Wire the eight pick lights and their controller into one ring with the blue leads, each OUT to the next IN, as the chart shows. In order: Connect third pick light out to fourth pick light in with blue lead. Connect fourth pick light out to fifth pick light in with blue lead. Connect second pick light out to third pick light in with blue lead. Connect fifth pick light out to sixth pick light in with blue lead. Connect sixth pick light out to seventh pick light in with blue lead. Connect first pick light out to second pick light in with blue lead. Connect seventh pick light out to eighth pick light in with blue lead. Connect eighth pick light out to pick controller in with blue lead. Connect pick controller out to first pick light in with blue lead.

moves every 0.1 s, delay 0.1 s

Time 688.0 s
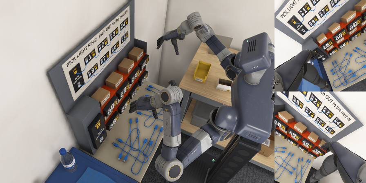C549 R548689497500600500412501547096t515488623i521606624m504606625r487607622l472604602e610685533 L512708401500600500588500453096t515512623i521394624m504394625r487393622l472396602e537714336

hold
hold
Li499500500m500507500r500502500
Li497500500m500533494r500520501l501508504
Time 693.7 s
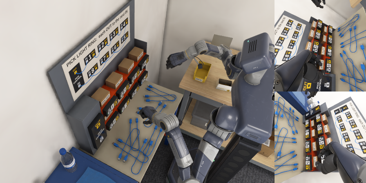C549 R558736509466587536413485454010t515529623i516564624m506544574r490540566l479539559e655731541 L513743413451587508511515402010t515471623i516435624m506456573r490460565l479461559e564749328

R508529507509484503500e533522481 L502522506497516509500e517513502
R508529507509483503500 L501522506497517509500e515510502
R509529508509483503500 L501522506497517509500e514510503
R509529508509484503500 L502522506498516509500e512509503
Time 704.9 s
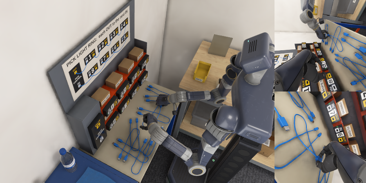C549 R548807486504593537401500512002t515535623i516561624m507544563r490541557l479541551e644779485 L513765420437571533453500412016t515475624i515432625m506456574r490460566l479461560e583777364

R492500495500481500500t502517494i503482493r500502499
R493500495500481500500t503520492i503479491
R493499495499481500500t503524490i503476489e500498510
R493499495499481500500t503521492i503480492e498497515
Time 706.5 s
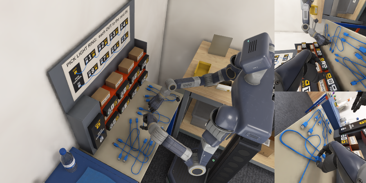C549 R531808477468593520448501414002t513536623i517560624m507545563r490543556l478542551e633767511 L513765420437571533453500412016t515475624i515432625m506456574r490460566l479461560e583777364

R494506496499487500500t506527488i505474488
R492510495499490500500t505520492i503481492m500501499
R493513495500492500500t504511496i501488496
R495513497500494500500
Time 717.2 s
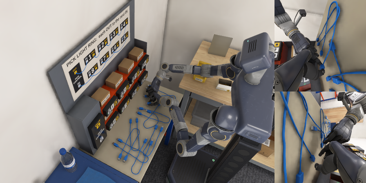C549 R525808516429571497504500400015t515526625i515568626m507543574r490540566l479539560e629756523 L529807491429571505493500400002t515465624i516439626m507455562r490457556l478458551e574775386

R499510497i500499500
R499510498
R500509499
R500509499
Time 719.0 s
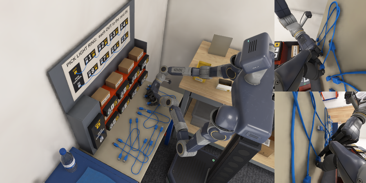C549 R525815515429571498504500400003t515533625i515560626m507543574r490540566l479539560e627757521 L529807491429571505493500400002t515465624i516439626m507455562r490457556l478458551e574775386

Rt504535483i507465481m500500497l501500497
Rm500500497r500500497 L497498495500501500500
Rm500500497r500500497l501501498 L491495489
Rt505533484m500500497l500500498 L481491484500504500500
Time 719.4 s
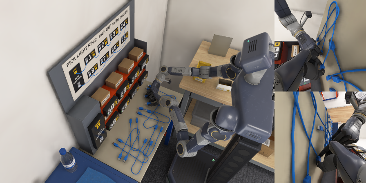C549 R524815515429570498504500400001t514535624i516559626m507544570r490540562l479539556e627757521 L528806490429571505492500400002t515465624i516439626m507455562r490457556l478458551e574776386

Rm500500497r500500497l500500498 L470487483500509500500e487496484
R501496497 L471477487500512500500e477491485
R503488492500500500500m500500497r500501497l500501498 L482463493500512500500t502482493i502518493m500500501
R504481487500502501500t505530486i506468484m500500497l500501498 L495454498500511500500
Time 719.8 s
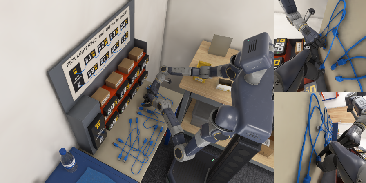C549 R525814515429571498504500400001t515535624i516559626m507544567r490540559l479540554e627757521 L516798484431571515479500402002t516465624i516439626m507455562r490457556l478458551e570774380

R504480484500505500500t504522491i504475489m500500497r500501498l500501498 L502450501500510500500t503479492i504521492
R503477482500509500500t503515495i503482494m500500497r499501498l500501498e518503502 L506450504500508500500t503481493i504520493
R502470480500513500500m500501498 L507450507500507500500t503479492i504522492
R503461483500514500500i502482493r499501499l500501499 L507451511500506500500t503481493i501520492m500500499
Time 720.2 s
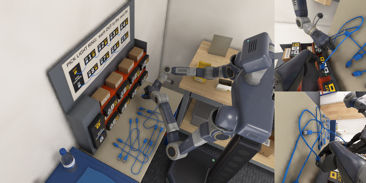C549 R526804508429571505493500400002t515534624i517559626m507544563r490541556l478541552e635759521 L517777486433570525466500406002t516464624i519439626m507455563r490457556l478458551e558768379

R504455492500513500500r500502499 L508452513500506500500t502484495i499517494
R505452500499511500500 L509453514500505500500i498517493
R506452505499510501500e507487514 L509454515500505500500t504484495i500516494
R506454509500510501500 L508459513500505500500t504483494
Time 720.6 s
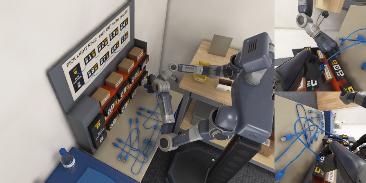C549 R527785506431571518475500403003t515533624i516559626m507545562r490543555l478542551e642758523 L521756492435570530458500409003t515465624i516440626m507455562r490457556l478458551e547758387

R506455513500509500500 L506467508500504500500
R506456517500508500500 L503478503501503500500
R506458521500508500500 L501490500
R501462523500507500500e497479515
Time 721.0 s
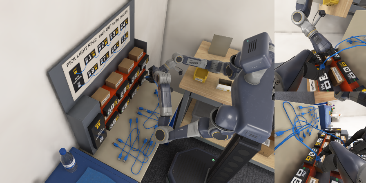C549 R530766514434570527462500407003t515533624i516559626m507545562r490543555l478542551e644751530 L523744496437570534453500412003t517465625i515440626m507455562r490457556l478458551e540750393

R494467523500506500500e491477515
R488475520500505500500 Lt501483494m500500501e497496499
R484484515500504500500
R486491508 L500500498500500500500
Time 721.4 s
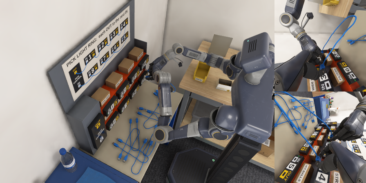C549 R527753524437570532454500411003t515533624i516559626m507545562r490543555l478542551e641743536 L523744496437570534453500412003t517465625i515440626m507455562r490457556l478458551e540749393

R494496502 L500499498
hold
Rt503517494i503483494
R501499499
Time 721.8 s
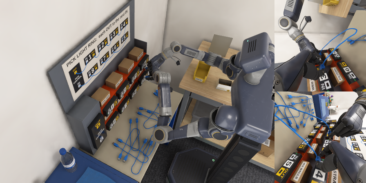C549 R524752525437570533453500412003t515533624i516559626m507545562r490543555l478542551e638740536 L523744496437570534453500412003t517465625i515440626m507455563r490457556l478458551e539748393

hold
hold
Lt500483494
hold
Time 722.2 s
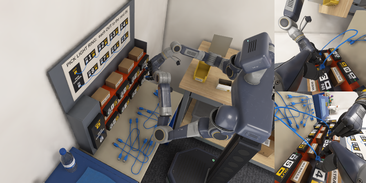C549 R524752525437570533453500412003t516534624i517559626m507545562r490543555l478542551e638740536 L523744496437570534453500412003t516465625i515440626m507455563r490457556l478458551e539748393

hold
hold
hold
hold
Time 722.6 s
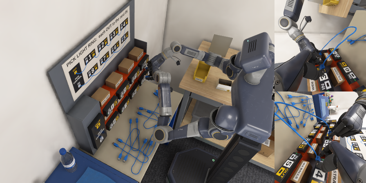C549 R524752525437570533453500412003t516534624i517559626m507545562r490543555l478542551e638740536 L523744496437570534453500412003t515465624i515439626m507455563r490457556l478458551e539748393

hold
hold
hold
hold
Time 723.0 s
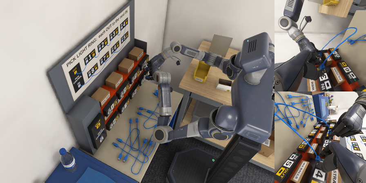C549 R524752525437570533453500412003t516534624i517559626m507545562r490543555l478542551e638740536 L523744496437570534453500412003t515465624i515439626m507455563r490457556l478458551e539748393

hold
hold
hold
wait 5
R499498501498499501500
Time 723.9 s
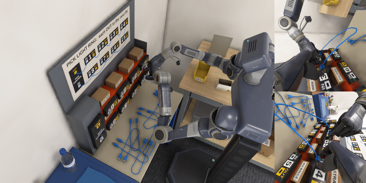C549 R524752525437570533453500412003t516534624i517559626m507545562r490543555l478542551e638740536 L523744496437570534453500412003t515465624i515439626m507455563r490457556l478458551e539748393

R497497502497498501500
R495498502499497500500
R495499502502496500500
R495499502504495499500
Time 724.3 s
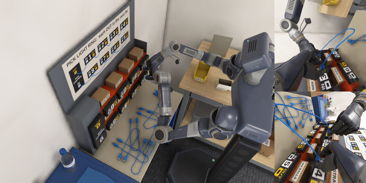C549 R522751526436571530456498410003t516534624i517559626m507545562r490543555l478542551e636740536 L523744496437570534453500412003t515465624i515439626m507455563r490457556l478458551e539748393

R495499502505495498500
R494498503505495498500
R494498505504496498500t502520493i503479492
R493499506t501523491i503475489
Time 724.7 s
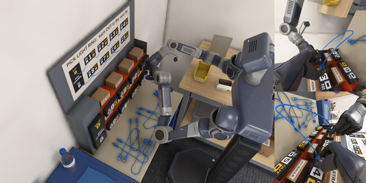C549 R520751528435570529464505407003t518534624i517559626m507545562r490543555l478542551e633737537 L523744496437570534453500412003t515465624i515439626m507455563r490457556l478458551e539748393

R493499507502499500500t501526489i504472487
R493500508t500529487i503468484
R493501508t500531485i504465481
R492499507t500532485i507464481
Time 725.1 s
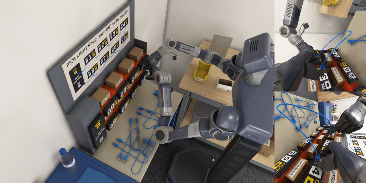C549 R519751528435571528467507406001t520536624i516560626m507545562r490543555l478542551e630735537 L523744495437570534453500412003t515465624i515439626m507455563r490457556l478458551e539748393

R492498506i507464480 Lt500483494
R495498507
R496499508500502501500
R498500504499504502500
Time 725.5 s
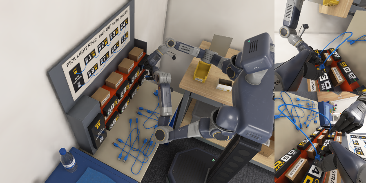C549 R518750529436571528467507406001t521537624i516560626m507545562r490543555l478542551e629735537 L523744496437570534453500412002t514465624i515439626m507455563r490457556l478458551e539748393

R501501500497506503500
R503501498495507503500e510507499
R504501496495506503500
R504500496497504502500
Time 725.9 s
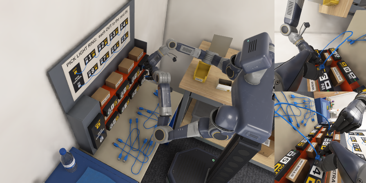C549 R519751529435571529460501409001t519536624i516560626m507545562r490543555l478542551e632737537 L522744496437570534453500412002t514465624i515439626m507455563r490457556l478458551e539748393

Rt502529486i506467483
Rt503531485i507465482
Rt504532484i507464481
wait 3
L502499498
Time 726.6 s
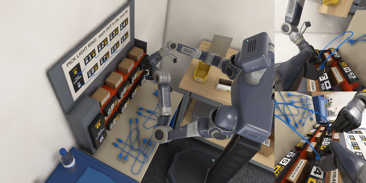C549 R519751528435570529457499410002t517535624i516560626m507545562r490543555l478542551e633738537 L522744496437570534453500412002t514465624i515439626m507455563r490457556l478458551e539748393

Lt503484494
hold
Rt505533483
hold
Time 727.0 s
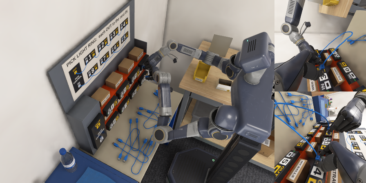C549 R519751528435570529457499410002t517535624i516560626m507545562r490543555l478542551e633738537 L523744496437570534453500412002t514465624i515439626m507455563r490457556l478458551e539749393

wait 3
Rt506533483i507465481
Rt503517494i503481493
Rt499500500i500499500
Rt500499500i500501500
Rt500498500i500503500
Rt501497499i500503499
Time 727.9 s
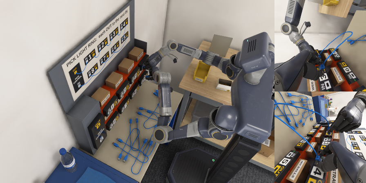C549 R519751528435570529457499410005t517533624i515561627m507545562r490543555l478542551e633738537 L523744496437570534453500412002t514465624i515439626m507455563r490457556l478458551e539749393

Rt500493500i500507499m500500502r500499502l500499501
Rt499488500i500511499m500497504r500498506l501498505
Rt498491501i500508500m500500506r500499504l500499503
Rt498495500m499500506r500497504l501499506
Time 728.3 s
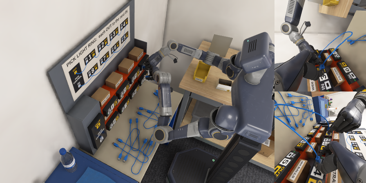C549 R520751528435570529457499410015t517527624i515568626m507544564r490542558l478541552e634738537 L523744496437570534453500412002t514465624i515439626m507455563r490457556l478458551e539749393

Rm499500506r500499505
Rm500500505l501499504
Rm500500502r500501503
Rm500500502r500500502
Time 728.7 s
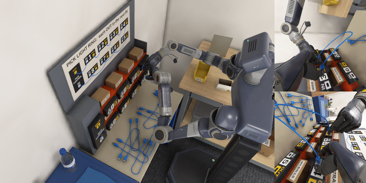C549 R519751528435570529457499410021t515522624i515573626m506543572r490540564l479540558e634738537 L523744496437570534453500412002t514465624i515439626m507455563r490457556l478458551e539749393

hold
R505496496500501500500
R512489493501503500500
R522485491501504500500 L500502503
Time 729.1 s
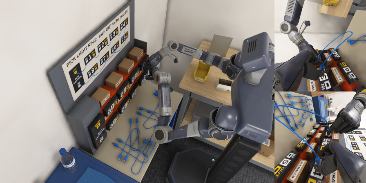C549 R521750527436570530456499410021t515522624i515573626m506543574r490540566l479539559e634738537 L523744496437570534453500412002t514465624i515439626m507455563r490457556l478458551e539749393

R532484491501503500500 L499508510
R541487494e531500503 L495513518
R547490497e537503500 L490516524499500499500
R543495502 L486513522t503482493i503518493
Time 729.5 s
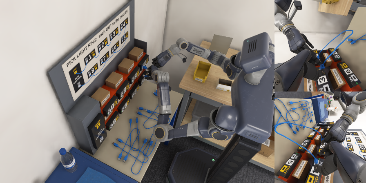C549 R536744525437570534453500412021t515522624i515573626m506543574r490540566l479539559e645739538 L521749502437570533453500412002t514465624i515439626m507455563r490457556l478458551e540748395

R531501506 L485507516t504478492i504521491
R518503505 L488502508t504475490i505524489
R507501502 L494499502t503477491i504523491
Lt503484495i503516495m500500499
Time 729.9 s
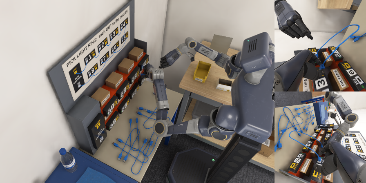C549 R547744527437570533453500412021t515522624i515573626m506543574r490540566l479539559e657742535 L515752509438571533453499412002t515465624i515440625m507455563r490457556l478458551e540746400

hold
Li503516494
Lt502484494
hold
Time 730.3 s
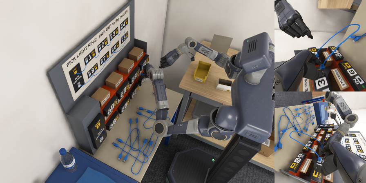C549 R547744527437570533453500412021t515522624i515573626m506543574r490540566l479539559e657742535 L515751509438571533453500412003t516465624i516439626m507455562r490457556l478458551e539746400

hold
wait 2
L498499499501500500500
L496499499502502499500
L495499499500503499500
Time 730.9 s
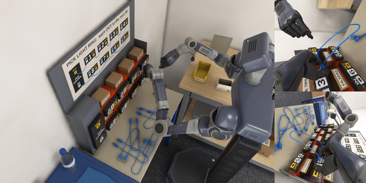C549 R547744527437570533453500412021t515522624i515573626m506543574r490540566l479539559e657742535 L515751509438571533453500412003t516465624i516439626m507455562r490457556l478458551e540746400

L495499500498503501500
L495499502497504502500
L495499502496506503500
L494499501496505503500
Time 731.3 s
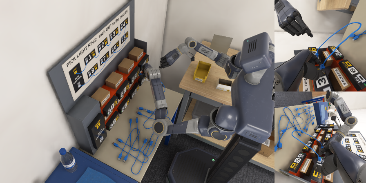C549 R547744527437570533453500412021t515522624i515573626m506543574r490540566l479539559e657742535 L512751509439571535448498414003t516465624i516440626m507455562r490457556l478458551e538744401

L491498501496504502500t501480493i503519493m500500501
L489498501t500477491i503523491
L489499500499501501500t500474489i504526488
L488500499t500472487i506529486
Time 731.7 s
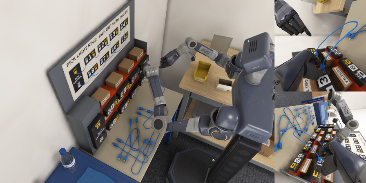C549 R548744527437570533453500412021t515522624i515573626m506543574r490540566l479539559e657742535 L511751510440572535443492418002t518464624i515439625m507455562r490457556l478458551e537740403

L487500499t500469485i507533483
L488499501t500468484i507534482
L488498502t501468484i507534483
L489499500
